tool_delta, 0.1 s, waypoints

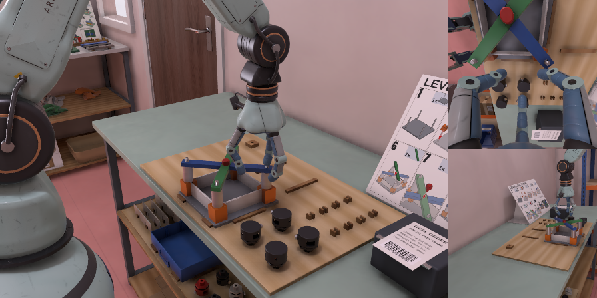R 63 389 738, -1 100 1, 100 1 6, 59, tips 0 -38 147, 33 18 147, -32 19 147. Base. Camera 517, -1 42 91, 100 3 0

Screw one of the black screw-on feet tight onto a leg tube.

R448533549499499479500t500500500i500500500m500500500 B500501500
